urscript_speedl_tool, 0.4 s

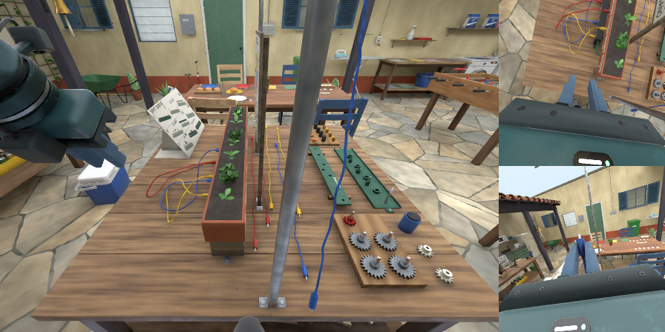R 176 -218 443, -25 -12 96, 97 0 26, 13. L -222 167 254, 0 87 50, 100 0 0, 25. Base. Head 0 35. Camera 579, 0 58 82, 100 0 0

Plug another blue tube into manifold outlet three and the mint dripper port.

speedl(in_tool([0.135, 0.001, 0.019, -0.01, 0.39, 0.00]), a=5) # right
rq_move(254) # right
speedl(in_tool([0.000, 0.000, 0.000, 0.00, 0.00, 0.00]), a=5) # left
rq_move(198) # left
set_base([0.000, 0.000, 0.000])
set_head([0.00, 0.00])
